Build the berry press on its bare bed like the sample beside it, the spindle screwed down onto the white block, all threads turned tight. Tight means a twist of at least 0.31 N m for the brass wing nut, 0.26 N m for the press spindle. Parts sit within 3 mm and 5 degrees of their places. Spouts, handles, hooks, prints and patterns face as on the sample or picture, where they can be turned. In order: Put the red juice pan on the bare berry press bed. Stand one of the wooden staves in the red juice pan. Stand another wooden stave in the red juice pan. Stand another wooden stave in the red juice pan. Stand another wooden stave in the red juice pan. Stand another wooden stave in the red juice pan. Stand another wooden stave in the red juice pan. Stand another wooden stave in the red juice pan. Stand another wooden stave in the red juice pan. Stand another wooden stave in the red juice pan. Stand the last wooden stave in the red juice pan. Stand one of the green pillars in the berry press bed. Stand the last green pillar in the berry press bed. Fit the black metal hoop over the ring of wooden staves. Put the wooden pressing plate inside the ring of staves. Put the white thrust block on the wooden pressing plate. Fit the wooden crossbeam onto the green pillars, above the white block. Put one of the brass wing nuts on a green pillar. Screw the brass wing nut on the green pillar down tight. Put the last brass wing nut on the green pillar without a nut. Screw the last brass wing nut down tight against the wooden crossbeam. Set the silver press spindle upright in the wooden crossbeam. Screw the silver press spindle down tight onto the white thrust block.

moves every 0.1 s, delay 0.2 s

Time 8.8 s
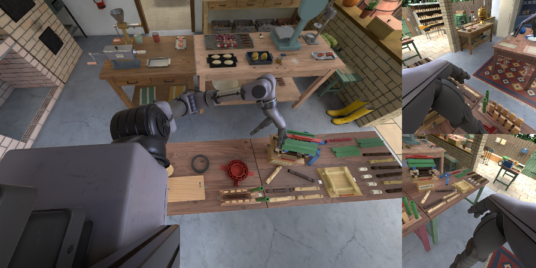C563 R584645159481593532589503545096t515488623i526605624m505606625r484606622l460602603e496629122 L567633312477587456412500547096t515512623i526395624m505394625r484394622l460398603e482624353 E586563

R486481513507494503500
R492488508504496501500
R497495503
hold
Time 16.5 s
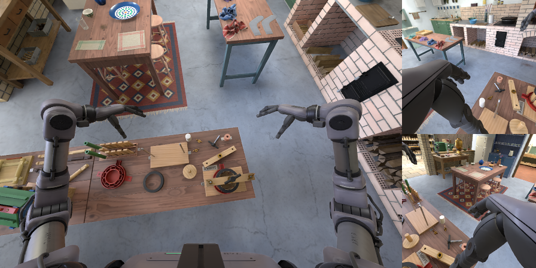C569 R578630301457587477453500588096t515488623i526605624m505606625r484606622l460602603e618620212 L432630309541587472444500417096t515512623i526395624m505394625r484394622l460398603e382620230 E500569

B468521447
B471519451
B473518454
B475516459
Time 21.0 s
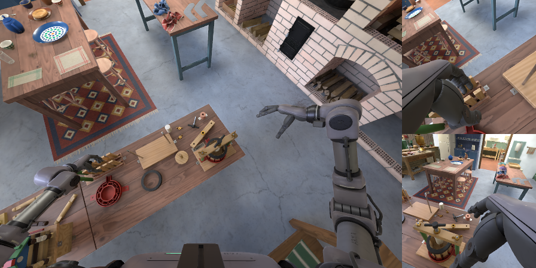C569 R573627310458587475449500586096t515488623i526605624m505606625r484606622l460602603e618617228 L353694273527596487544476414046t515483624i523423625m505423625r489460566l473462559e367598189 E500569

L473540462496484506500
L476542466496484506500
L483544475496487506500
L491540487497491505500
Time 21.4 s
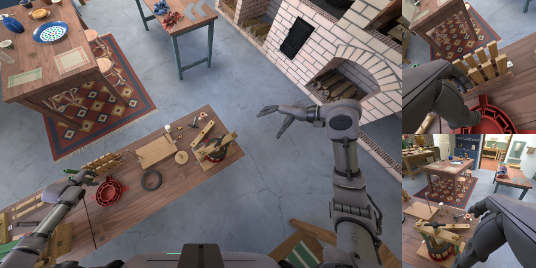C569 R573627311458587475449500586096t515488623i526605624m505606625r484606622l460602603e618617228 L340711255521597487566476429046t515484624i523423625m505423625r489460566l473462559e377613184 E500569

L496531496499495503500
L500520500500498501500
L500509501
hold
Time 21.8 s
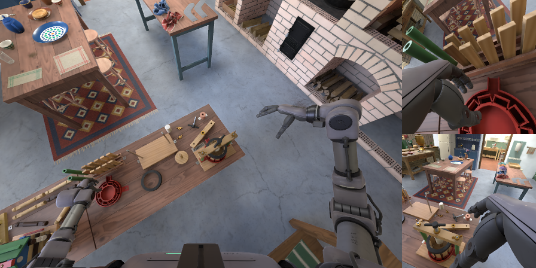C569 R573627311458587475449500586096t515488623i526605624m505606625r484606622l460602603e618617228 L336726249518597486575477438046t515484624i523423625m505423625r489460566l473462559e387625190 E500569

L500500501
hold
hold
L499507500
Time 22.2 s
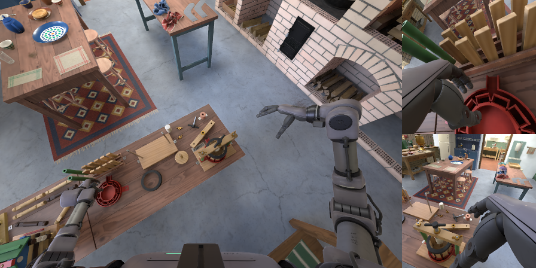C569 R573627310458587475449500586096t515488623i526605624m505606625r484606622l460602603e618617228 L336728250518597486575478438046t515484624i523423625m505423625r489460566l473462559e387626190 E500569

L499515500499499501500
L500518501
L501515501
L500508500
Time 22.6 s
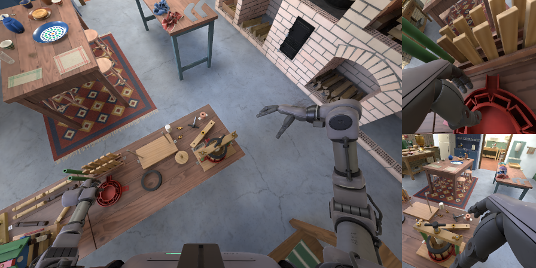C569 R573627311458587475449500586096t515488623i526605624m505606625r484606622l460602603e618617228 L336732250517597486576478439046t515484624i523423625m505423625r489460566l473462559e391630196 E500569

hold
hold
hold
hold
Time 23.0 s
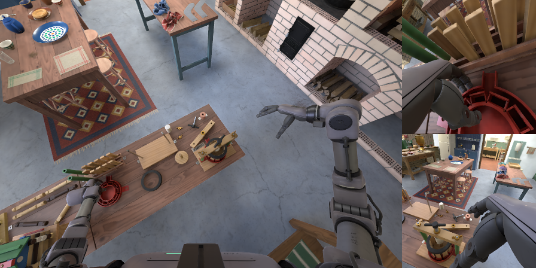C569 R573627311458587475449500586096t515488623i526605624m505606625r484606622l460602603e618617228 L336735250517597485576478439046t515484624i523423625m505423625r489460566l473462559e392631198 E500569

L499501500
L499502500
hold
L500502500
L500502499
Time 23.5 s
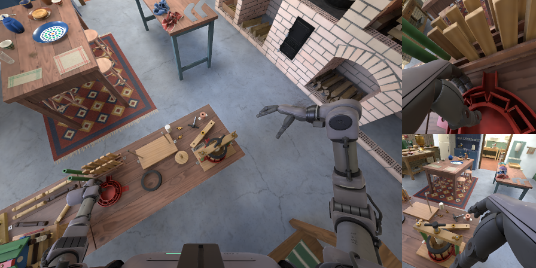C569 R573627311458587475449500586096t515488623i526605624m505606625r484606622l460602603e618617228 L336736250517598486576478439046t515484624i523423625m505423625r489460566l473462559e392631199 E500569

hold
L500501500
hold
hold
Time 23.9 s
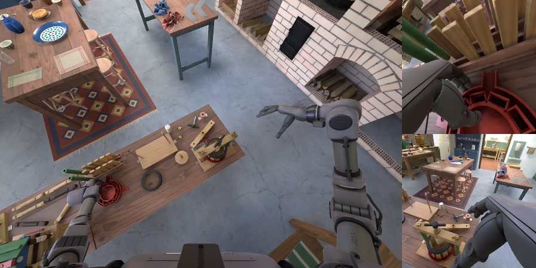C569 R573627310458587475449500586096t515488623i526605624m505606625r484606622l460602603e618617228 L336736250517598486576478439046t515484624i523423625m505423625r489460566l473462559e393632199 E500569

hold
Lt500496500i500503500m500503500
Lt500495500i500505500m500505500
hold
Lt500497500i500504500m500505500
Lt500497500i500499500m500505500
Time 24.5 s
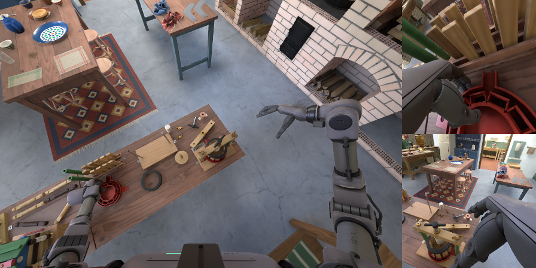C569 R573627311458587475449500586096t515488623i526605624m505606625r484606622l460602603e618617228 L336736250517598486576478439038t515479624i523427625m505427625r489460566l473462559e393632200 E500569

Li500499500m500499500
Lt500497501m500499500
Lt500497501
Lt500496500
Lt500499500m500501500
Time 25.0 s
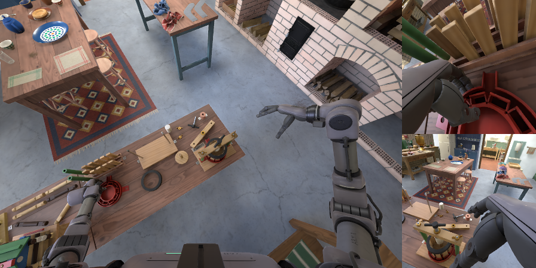C569 R573627310458587475449500586096t515488623i526605624m505606625r484606622l460602603e618617228 L336736250517597485576478439034t515476625i523426625m505428625r489460566l473462559e393632200 E500569

Lt501485496i499507499m500507498r500500499l500500499
L500500500t502475492i499513498m500513496r500500497l500500497
Lt502477492m500511496
Lt503475491i499512497m500513495r500500497
Lt503473490i499513496m500514495r500500497l500500498
Ll500500498
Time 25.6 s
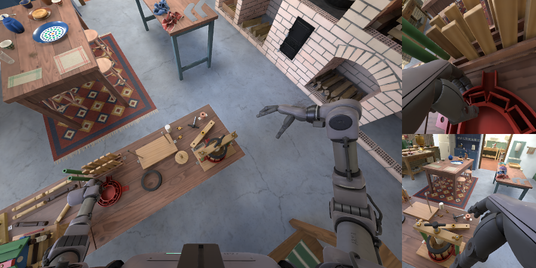C569 R573627310458587475449500586096t515488623i526605624m505606625r484606622l460602603e618617228 L336736250517598486576478439029t515473624i523428625m505429625r489460563l473462557e393632199 E500569

Lt504471489i499514496m500515495r500500497l500500498
Ll500499498
Lr500499497l500499498
L500497500l500499498
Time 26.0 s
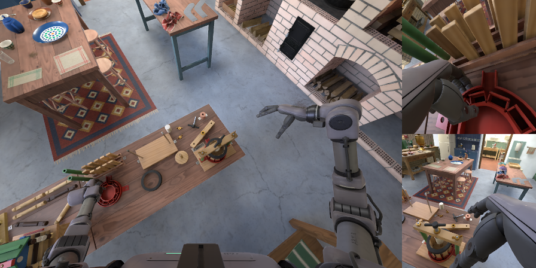C569 R573627311458587475449500586096t515488623i526605624m505606625r484606622l460602603e618617228 L336736250516598486576478439028t515472624i523429625m505429625r489460560l473462555e393632199 E500569

L500492500
L499486500t504470488i499515496m500516494r500499498l500499498
L499481500t505466485i499517495m500518493
L499481501t505462482i498519495m500519492r500499499l500499499
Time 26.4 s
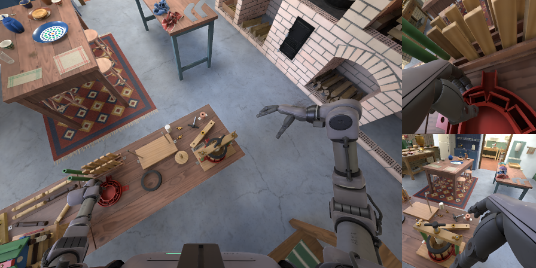C569 R573627310458587475449500586096t515488623i526605624m505606625r484606622l460602603e618617228 L336735250517598486576478439029t515473624i523429625m505429625r488459557l473461552e391630196 E500569

L500484501r500499499
L500489501
Lt505463483m500520492
hold
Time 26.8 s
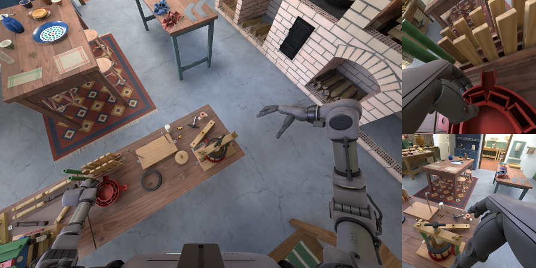C569 R573627311458587475449500586096t515488623i526605624m505606625r484606622l460602603e618617228 L336728250516598486576479439028t515472624i523429625m505429625r488457556l472460551e388626190 E500569

hold
hold
L499498500499500498500
L499493500
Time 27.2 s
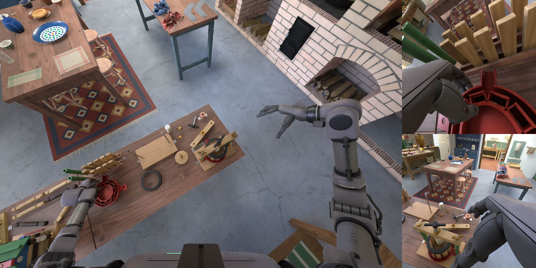C569 R573627311458587475449500586096t515488623i526605624m505606625r484606622l460602603e618617228 L336728250516598486576479439028t515472624i523429625m505429625r488457555l472460551e388626190 E500569

L499484501
L502474501499499499500
L507465503
L515459506499498499500
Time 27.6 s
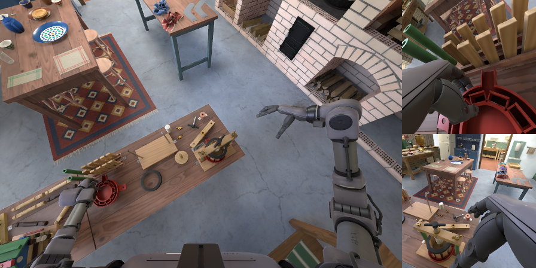C569 R573627310458587475449500586096t515488623i526605624m505606625r484606622l460602603e618617228 L336723250517598486576478439028t515472624i523429625m505429625r488457555l472460551e384621186 E500569

L526458510499497499500
L537462514499497498500
L544468517498498498500
L546474517498498498500
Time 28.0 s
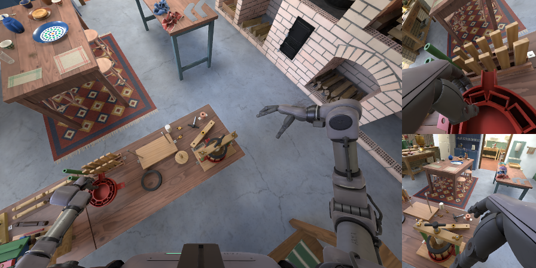C569 R573627310458587475449500586096t515488623i526605624m505606625r484606622l460602603e618617228 L345707253517598486578478442028t515472624i523429625m505429625r488457555l472460551e374606180 E500569

L546475517499497498500
L546476517499497498500
L546477518499498498500
L547477519499498498500
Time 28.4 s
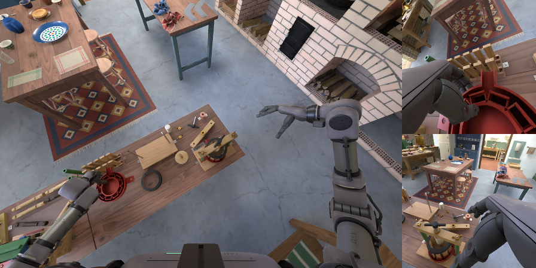C569 R573627310458587475449500586096t515488623i526605624m505606625r484606622l460602603e618617228 L365695260518597486581477445028t515472624i523429625m505429625r488457555l472460551e375607179 E500569

L547476519499498498500
L545476521499498498500
L544475524499498498500
L539475530499498499500
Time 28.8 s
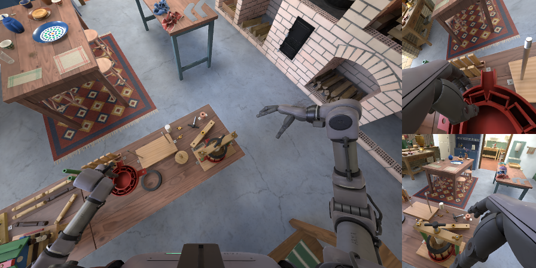C569 R573627310458587475449500586096t515488623i526605624m505606625r484606622l460602603e618617228 L385685268519597486582477449028t515472624i523429625m505429625r488457555l472460551e391626180 E500569

L533474537499498499500
L525475543499497498500
L515477547
L508478551499498499500
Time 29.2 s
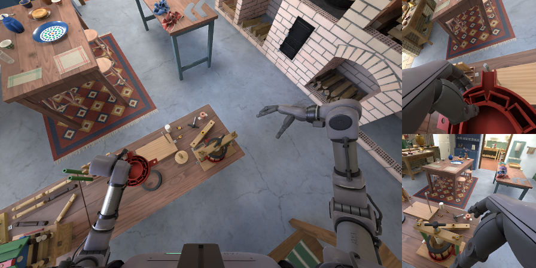C569 R573627311458587475449500586096t515488623i526605624m505606625r484606622l460602603e618617228 L401675282520597487584476452028t515472624i523429625m505429625r488457555l472460551e416644200 E500569

L503479552499497499500
L500484549499497499500
L499491543
L499502534499498499500
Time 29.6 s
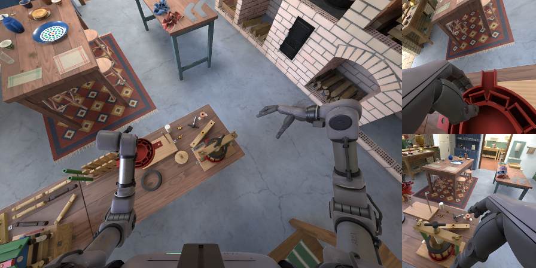C569 R573627311458587475449500586096t515488623i526605624m505606625r484606622l460602603e618617228 L404666303521597487586475456028t515472624i523429625m505429625r488457555l472460551e425644226 E500569

L500514523
L500520512
L499519504
L499512501501499499500
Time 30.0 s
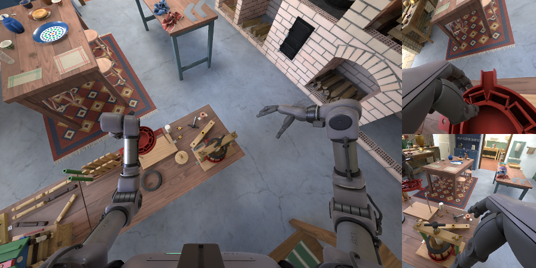C569 R573627310458587475449500586096t515488623i526605624m505606625r484606622l460602603e618617228 L404669316522596486587474458028t515472624i523429625m505429625r488457555l472460551e429642236 E500569

hold
hold
hold
L500499501
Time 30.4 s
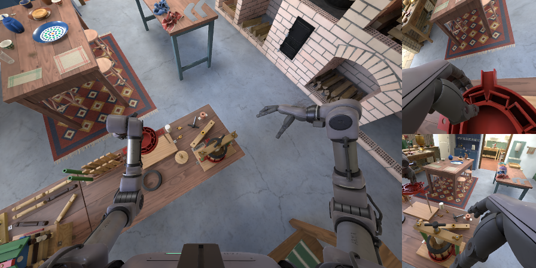C569 R573627310458587475449500586096t515488623i526605624m505606625r484606622l460602603e618617228 L404674317522597487587474458028t515472624i523429625m505429625r488457555l472460551e429642235 E500569

L500500503499501500500
L500501504
L500501503
L500502501
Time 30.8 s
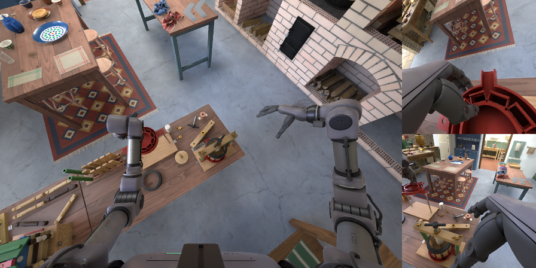C569 R573627310458587475449500586096t515488623i526605624m505606625r484606622l460602603e618617228 L404674317521597486587475458028t515472624i523429625m505429625r488457555l472460551e430642236 E500569

L500503500500500499500
L500504500
L500504500
L500503500
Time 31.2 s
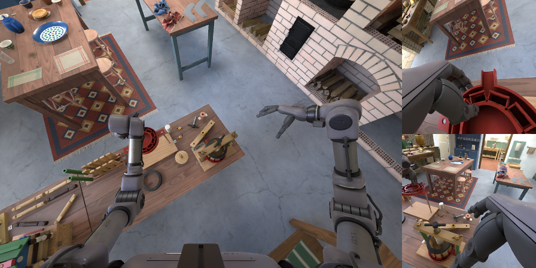C569 R573627310458587475449500586096t515488623i526605624m505606625r484606622l460602603e618617228 L405676318521597486587475458028t515472624i523429625m505429625r488457555l472460551e430642235 E500569

hold
L499499501
hold
hold
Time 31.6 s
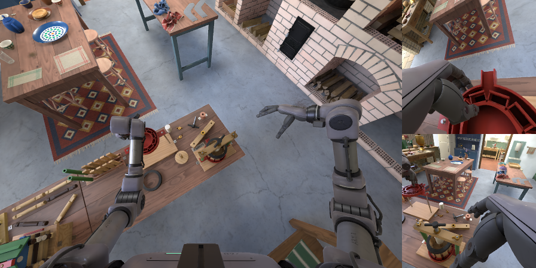C569 R573627310458587475449500586096t515488623i526605624m505606625r484606622l460602603e618617228 L405678317521597486587475458028t515472624i523429625m505429625r488457555l472460551e431643235 E500569

hold
hold
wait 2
L500505501
L501514501501499499500
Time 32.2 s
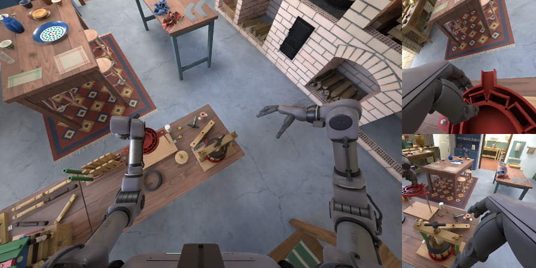C569 R573627310458587475449500586096t515488623i526605624m505606625r484606622l460602603e618617228 L405678318521597486587475458028t515472624i523429625m505429625r488457555l472460551e431643235 E500569

L501524500
L500532500
L500539501
L500544500
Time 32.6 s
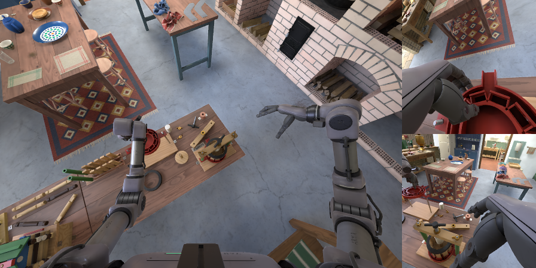C569 R573627310458587475449500586096t515488623i526605624m505606625r484606622l460602603e618617228 L405686318521597487587475458028t515472624i523429625m505429625r488457555l472460551e432643233 E500569

L500547500
L500547500
L500545501
L500543501
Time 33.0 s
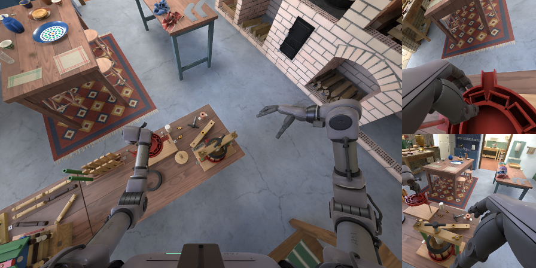C569 R573627310458587475449500586096t515488623i526605624m505606625r484606622l460602603e618617228 L405706318521597487587475458028t515472624i523429625m505429625r488457555l472460551e434643234 E500569

L499539501
L500531501
L499521501
L499512501
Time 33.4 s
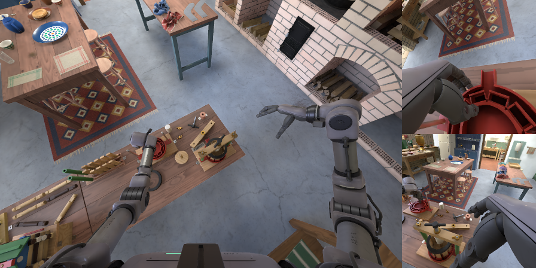C569 R573627310458587475449500586096t515488623i526605624m505606625r484606622l460602603e618617228 L405725318522597487587475458028t515472624i523429625m505429625r488457555l472460551e435641240 E500569

L500505501
hold
hold
hold
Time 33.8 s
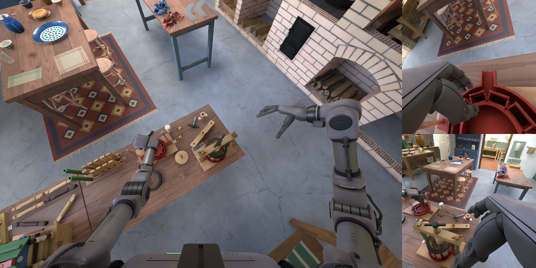C569 R573627310458587475449500586096t515488623i526605624m505606625r484606622l460602603e618617228 L405730318521597488587476458028t515472624i523429625m505429625r488457555l472460551e436640243 E500569

L500499500500499500500t502480494i499510498m500510497
Lt500499500i500501500m500501500
L500498501t500501500i500499500m500499500
hold
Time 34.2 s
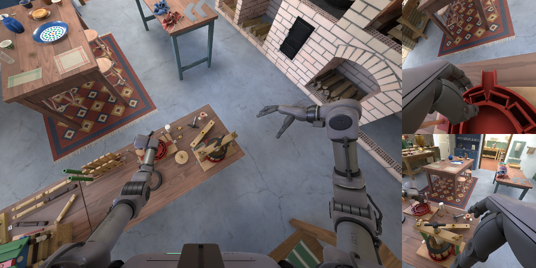C569 R573627310458587475449500586096t515488623i526605624m505606625r484606622l460602603e618617228 L405730318520597488588477458029t515473624i523428625m505429625r488457555l472460551e436640243 E500569

Lt500500499i500499500m500499500
Li500499500m500499500
Lt500504500i500495500m500495500r500500501
L499499500t500508500m500495500r500502505l500501504
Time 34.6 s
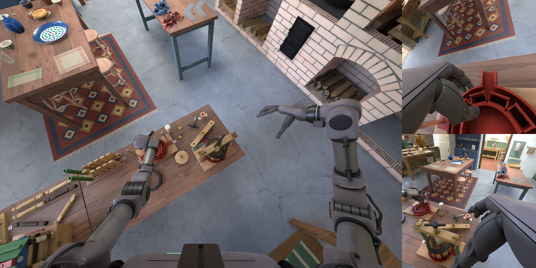C569 R573627311458587475449500586096t515488623i526605624m505606625r484606622l460602603e618617228 L405730318521597488588476458034t515475624i523426625m505427625r488457555l472460551e436640243 E500569

L499490499500501500500r500503506l501502505
L499481499t500504500i500499500m500500499r500503507l501502506
L493476502500503501500i500501500m500502500r500501506l500501504
L483473506501505502500t500499500i500502500l500500503
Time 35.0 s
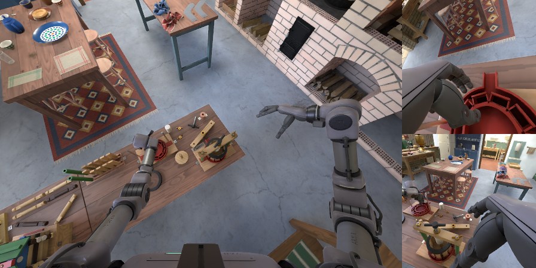C569 R573627310458587475449500586096t515488623i526605624m505606625r484606622l460602603e618617228 L405726318521597488587476458045t515482624i523422625m505423625r489460561l473462556e435641240 E500569

L468474509503508502500i500503500l500500502
L457476510503510503500m500501500
L452476502503511503500r500500501
L455477492504511503500
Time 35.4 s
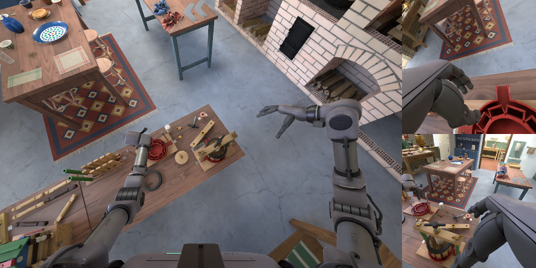C569 R573627310458587475449500586096t515488623i526605624m505606625r484606622l460602603e618617228 L392715321516598489583480447042t515482624i523424625m505424625r489460565l473462559e427641237 E500569

L459480479503510503500
L467483476503508502500
L477487481502506501500
L484492487501504501500
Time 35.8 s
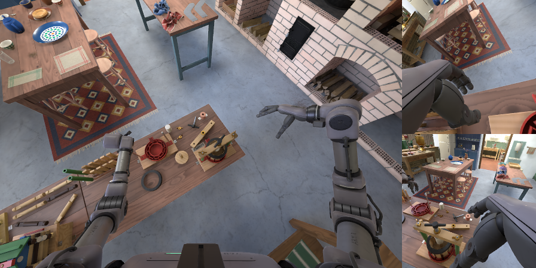C569 R573627311458587475449500586096t515488623i526605624m505606625r484606622l460602603e618617228 L374706315511599492575486435042t515481624i523425625m505425625r489460566l473462559e412640226 E500569

L493496494
hold
hold
hold
